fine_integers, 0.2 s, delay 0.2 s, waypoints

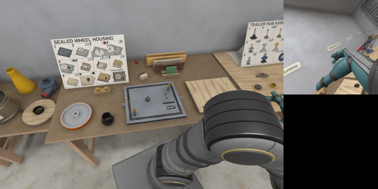R 83 -316 1132, 100 2 2, 1 -95 31, 77, tips 13 -10 103, 16 89 104, 3 70 103. Base. Camera 8 127 1483, 57 -26 -78, -41 -91 0
8339,-31615,113212,20279,3422,20804,7735,1264,-1031,10331,1586,8893,10417,321,7035,10283,0,0,0

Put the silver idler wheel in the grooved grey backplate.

8376,-31589,113235,20292,3421,20797,6076,1258,-1031,10331,1385,8896,10429,521,3635,6583,0,0,0
